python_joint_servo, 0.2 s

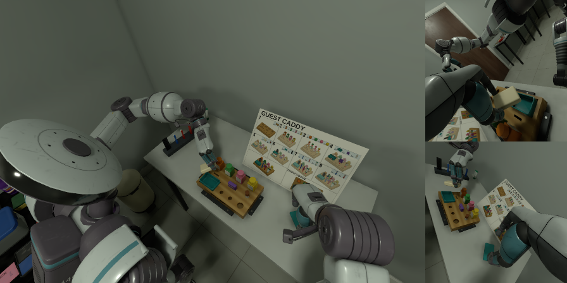R joints 147 101 -84 125 108 -78 -7, 497 -456 1036, -1 0 -100, 83 56 -1, 32, tips 22 21 153, 21 95 155, 9 54 93. L joints 118 39 -74 117 124 -62 -59, 538 -73 947, 1 -32 -95, 60 76 -25, 24, tips 22 -27 153, 23 -86 154, 9 -56 78. Torso joints 279. Camera 221 -454 1634, 45 50 -74, 63 -76 -13
right.servo_j([2.570, 1.767, -1.458, 2.190, 1.881, -1.360, -0.120])
right.gripper.move(0.032)
right.move_thumb(0.022, 0.021, 0.153)
right.move_index(0.021, 0.095, 0.155)
right.move_middle(0.009, 0.054, 0.093)
left.servo_j([2.061, 0.679, -1.298, 2.042, 2.161, -1.080, -1.034])
left.gripper.move(0.024)
left.move_thumb(0.022, -0.027, 0.153)
left.move_index(0.023, -0.086, 0.154)
left.move_middle(0.009, -0.056, 0.078)
torso.move(0.279)

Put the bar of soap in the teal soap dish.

right.servo_j([2.572, 1.767, -1.455, 2.190, 1.884, -1.363, -0.119])
right.gripper.move(0.033)
right.move_middle(0.009, 0.054, 0.092)
left.servo_j([2.014, 0.581, -1.266, 1.998, 2.217, -1.291, -1.404])
left.gripper.move(0.008)
left.move_thumb(0.025, -0.052, 0.146)
left.move_index(0.027, -0.061, 0.147)
torso.move(0.278)
